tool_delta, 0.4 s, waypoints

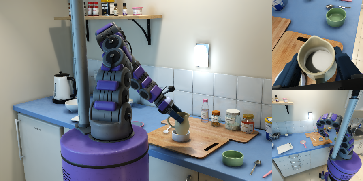R 208 530 1592, 74 64 -19, -26 0 -97, 64. Base. Camera 1613, -1 24 97, 100 3 0

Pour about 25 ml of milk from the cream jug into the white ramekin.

R462522452511500491490
